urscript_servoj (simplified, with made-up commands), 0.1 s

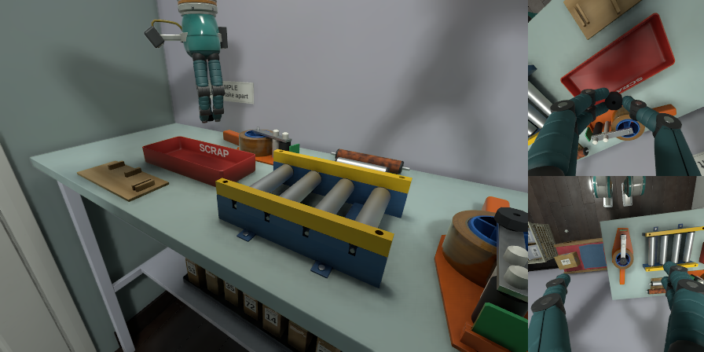R joints 132 51 -69 109 113 -98 0, 408 -33 268, 0 0 -100, 0 100 0, 126, tips 0 -75 146, 12 74 147, -12 74 147. L joints 75 98 -48 106 -83 83 89, 470 417 104, 1 0 -100, 52 85 0, 17, tips 0 16 145, 12 -17 147, -12 -17 147. Torso joints 360. Base. Camera 165 56 190, 72 55 -42, 61 -79 0
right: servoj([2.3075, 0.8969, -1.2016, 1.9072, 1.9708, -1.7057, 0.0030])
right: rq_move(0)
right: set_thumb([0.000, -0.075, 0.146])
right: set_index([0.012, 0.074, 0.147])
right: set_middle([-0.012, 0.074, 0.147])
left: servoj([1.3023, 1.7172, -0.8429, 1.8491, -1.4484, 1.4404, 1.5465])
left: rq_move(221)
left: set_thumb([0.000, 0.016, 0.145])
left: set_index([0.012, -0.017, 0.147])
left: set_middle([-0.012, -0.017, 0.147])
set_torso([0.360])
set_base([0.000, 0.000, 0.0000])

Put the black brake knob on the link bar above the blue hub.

left: servoj([1.3574, 1.6131, -0.8412, 1.7524, -1.4979, 1.5107, 1.8648])
left: rq_move(251)
left: set_thumb([0.000, 0.001, 0.139])
left: set_index([0.012, -0.007, 0.143])
left: set_middle([-0.012, -0.005, 0.143])
set_base([0.000, 0.000, 0.0001])
